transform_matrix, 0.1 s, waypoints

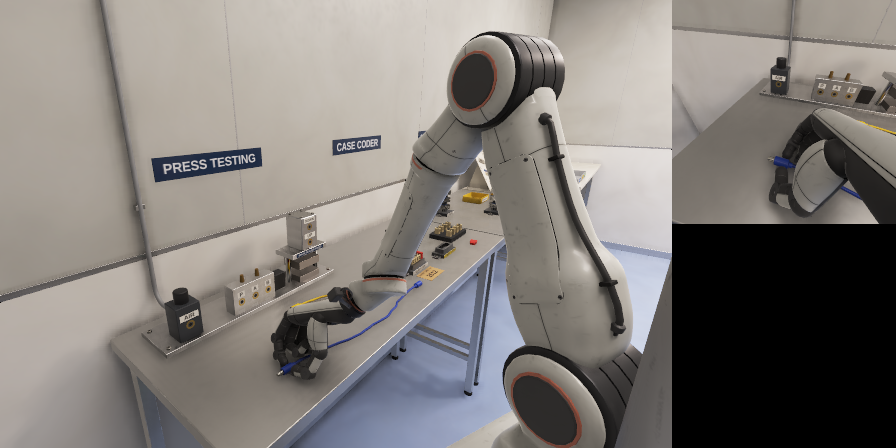R 504 186 -2, -16 47 -87, 95 32 0, 7, tips 26 46 154, 25 86 156, 9 62 105, -14 58 94, -31 56 85. Base. Camera -102 382 529, 85 -44 -30, -46 -89 -1
matrix: -0.280 0.947 -0.160 0.504 0.819 0.323 0.475 0.186 0.501 0.002 -0.865 -0.002; gripper: 0.007; thumb: 0.026 0.046 0.154; index: 0.025 0.086 0.156; middle: 0.009 0.062 0.105; ring: -0.014 0.058 0.094; little: -0.031 0.056 0.085
base: 0.000 0.000 0.000

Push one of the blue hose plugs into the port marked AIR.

matrix: -0.280 0.947 -0.160 0.503 0.817 0.323 0.478 0.186 0.504 0.004 -0.864 -0.004; gripper: 0.000; thumb: 0.025 0.049 0.154; index: 0.026 0.080 0.156; middle: 0.009 0.061 0.105; little: -0.030 0.056 0.084
